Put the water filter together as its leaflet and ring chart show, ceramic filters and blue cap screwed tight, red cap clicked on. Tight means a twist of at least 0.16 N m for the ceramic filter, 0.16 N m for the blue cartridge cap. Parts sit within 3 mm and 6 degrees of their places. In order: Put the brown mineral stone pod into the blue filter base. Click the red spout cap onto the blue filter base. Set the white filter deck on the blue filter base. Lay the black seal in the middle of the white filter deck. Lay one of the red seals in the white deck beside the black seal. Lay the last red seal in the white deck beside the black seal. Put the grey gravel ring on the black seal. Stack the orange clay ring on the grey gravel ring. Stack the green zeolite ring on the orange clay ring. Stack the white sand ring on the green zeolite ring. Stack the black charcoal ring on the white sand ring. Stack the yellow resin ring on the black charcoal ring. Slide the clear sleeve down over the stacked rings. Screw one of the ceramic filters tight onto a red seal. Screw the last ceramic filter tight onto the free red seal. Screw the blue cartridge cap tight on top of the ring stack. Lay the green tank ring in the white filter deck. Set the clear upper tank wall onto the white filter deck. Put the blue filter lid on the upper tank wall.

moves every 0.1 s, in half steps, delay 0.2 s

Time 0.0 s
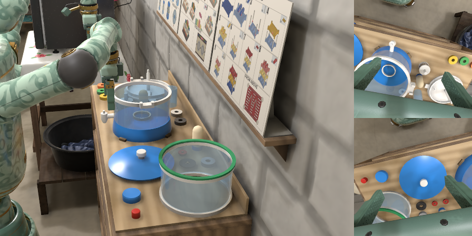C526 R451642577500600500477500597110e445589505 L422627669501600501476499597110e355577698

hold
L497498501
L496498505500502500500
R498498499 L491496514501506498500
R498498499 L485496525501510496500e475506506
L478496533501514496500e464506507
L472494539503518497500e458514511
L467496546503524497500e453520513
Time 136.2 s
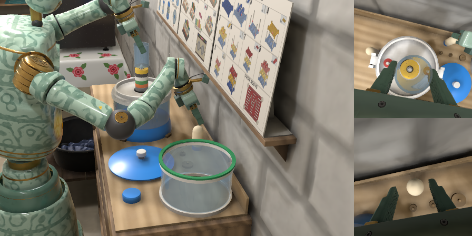C526 R524677619541590510523500403056e461653559 L472626658541591509523500403057e434597721

R500510500 L500538500e511538504
R500524500 L500552500
R500540500 L498562500
R500548498 L498562500
R500548498 L498578500
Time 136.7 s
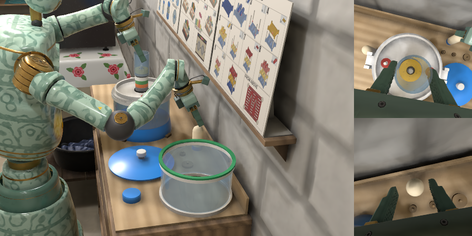C526 R524681618541590510523500403056e460655559 L472635658542590510523500403057e437604722

R502536500 L502546502
R498524500 L496522499
R498514500 L498510500
L498504500
R498502500
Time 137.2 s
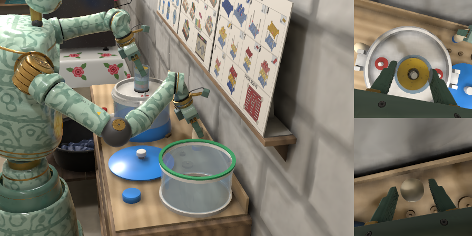C526 R524691618541590510523500403056e458659558 L472648658541591510523500403057e438614723

R498500502500500500477 L498498500500500500515
L498498500500500500510
hold
hold
hold
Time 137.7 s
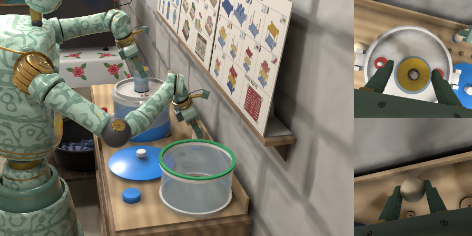C526 R524692618541591510523500403039e458660558 L472649658541591510523500403067e438614723

R498498500500500500493
R498498500500500500504
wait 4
R500486500500500500490 L498486500
R496474499500498500500 L498472500
R486462497500488500500 L498456500
R472454499500478500500 L500450502500498500500e494468497
R462452497500470500500 L500456510499494504500
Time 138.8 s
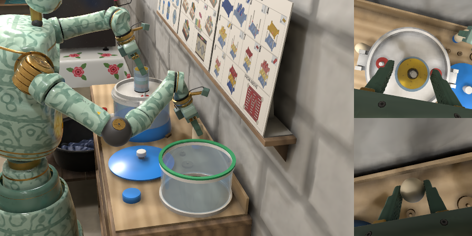C526 R523687618541591512527500404039e458658557 L472643658541591510523500403067e437609722

R454456498500466500500 L504472521498488510500
R450456497500462500500 L508486536496482513500
R448456495500462500500 L507496550493476517497
R448452495500462500500 L504506558492472521500
R450448497500460500500 L501514561492472523497
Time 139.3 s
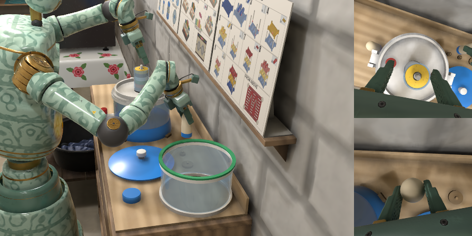C526 R511675617536590523555500417039e456653548 L473637666531595511536499407065e435603726

R454444498500460500500e499480482 L497522560490474521500
R455440500500462502500 L495528560488472520497
R457438502500462502500 L493536560486472520500
R458436505500462500500 L492540555486472520497
R458436507500462500500 L491546551486472520500
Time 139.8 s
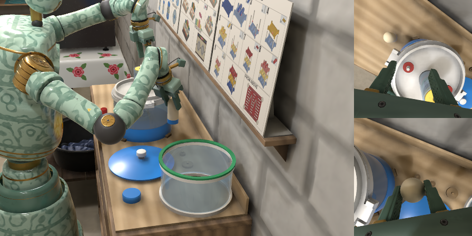C526 R499661617525591534581500441039e456646542 L473644682509599506559499419059e430607738

R457440511500462502500 L491548547485474518500
R457444514500460502500 L492554545483474517500
R456450520500460500500 L492560543483474517500e477558538
R452462528500462500500 L491566539481472517500
R451474534500462500500 L488568532481474515497
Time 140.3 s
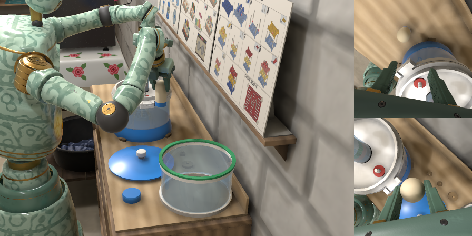C526 R488645620512591540596500473039e459637543 L471658695492599490577500437056e424619749

R451484536500464500500 L487570528479476513500
R455490534502468500500 L487564524482480511500
R466496528502476500500 L491546519486486508500
R478498518500486500500 L494528511491490504500
R489498506500494500500 L497512504
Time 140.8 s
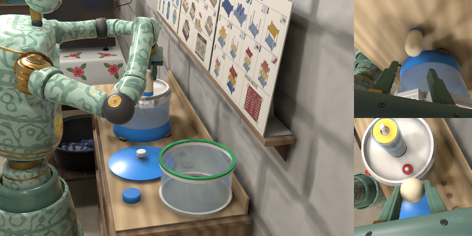C526 R476642630498591542600500504039e462635549 L468676703485594471589500454053e416633757

R496498501
hold
hold
R498500512500500502500
R498502524
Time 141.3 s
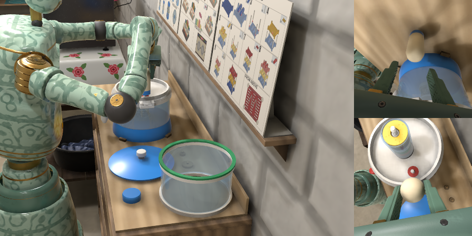C526 R475642630498591542600500506039e463635550 L468677703484594469590500456053e415634758

R499504536500500502500
R498506544
R497508536502500502500
R498508520
R499510508
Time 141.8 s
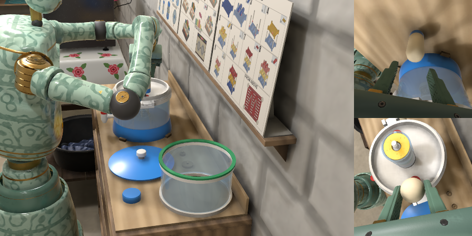C526 R475644639496591542600502506039e466636558 L468677703484594470590500455053e415634758

R500510502
R498512500
R498512500
R500512500
R502510500
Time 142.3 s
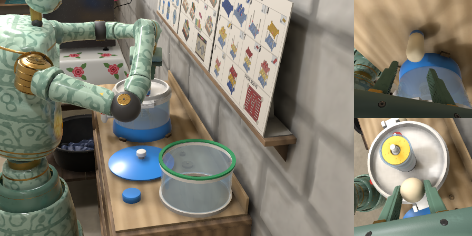C526 R475647640495590543600503506039e465639559 L468677703485594470590500455053e415634758

R500508498
R500508498
hold
hold
R502502498500500502514
R502500498500500502512
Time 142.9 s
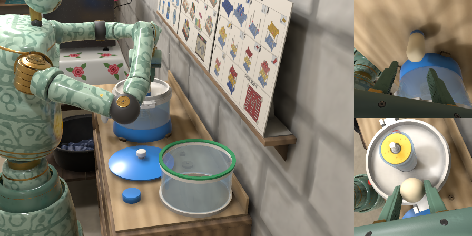C526 R475648640496590542600501507039e465640559 L467677703485594470590500455053e415634758

R500498500498498502500
R496498501492496501500
R494500501486492499500
R496502499480490496500
R496504499476486496500
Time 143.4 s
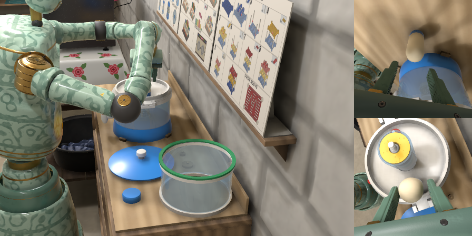C526 R475649640495592538600502509051e466637561 L468677703484594470590500455053e415634758

R496502499474484495500
R496502499473484493500
R496502499473484493500
R496502499475484493500
R496500499479486492500e504456523
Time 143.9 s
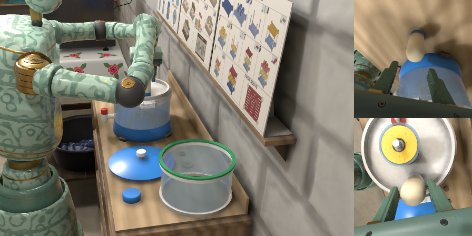C526 R474650640496599516598501522051e469626568 L468677703484594470590500455053e415634758

R498500500485490493500
R498498500491492496500
R500498500496478499500 L498498500
R498500500500464500500
R498500500500472500500
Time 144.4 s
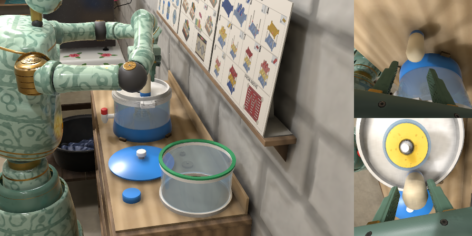C526 R474650640500600500594500533051e470619572 L468677703484594470590500455053e415635758

hold
hold
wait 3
R498500500
hold
hold
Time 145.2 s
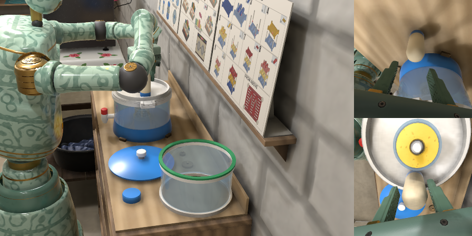C526 R474650640499600500588501548051e470620573 L468677703484594470590500455053e415635758

hold
R503494496
R505490493500500500483
hold
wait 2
R500498498500504500500
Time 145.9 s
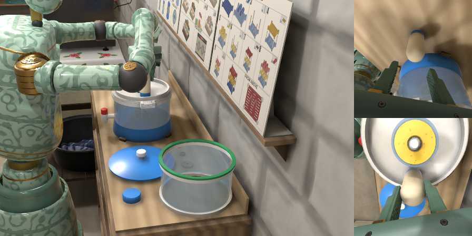C526 R475649639499600500588501548039e470620572 L468677703484594470590500455053e415635758

R500498498500528500500
R500498500500556500500
R498498500500580500500
R498498500500594500500
R498498500498600500500
